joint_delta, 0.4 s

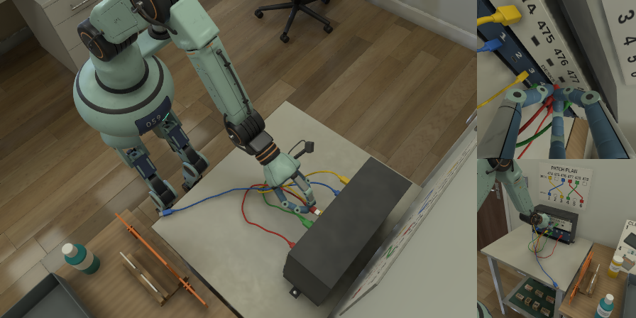R joints -4 36 109 10 -32 56, 668 23 156, 86 -3 -52, 21 -89 41, 4, tips 0 -13 146, 2 2 140, -11 9 146. Torso joints 285. Base. Camera 825 -349 1016, -38 35 -86, 74 67 -5

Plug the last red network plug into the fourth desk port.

R497507483521507487496t500515492i494495495m520486487 B500500500
